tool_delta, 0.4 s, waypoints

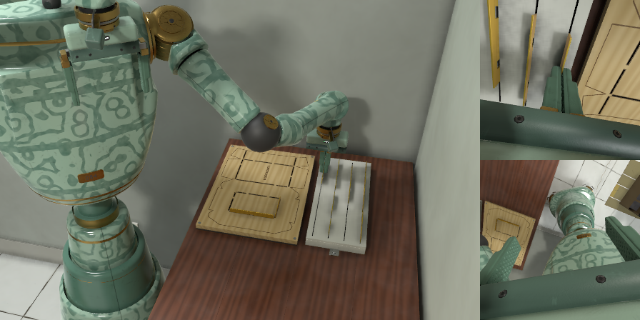R -226 447 810, 0 100 0, -93 0 -37, 110. L 243 927 1220, 0 100 0, -97 0 23, 1. Base. Camera 961, 0 59 80, 100 0 0

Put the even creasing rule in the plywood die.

R500501499500500500500 L506527470500500499499 B500500500
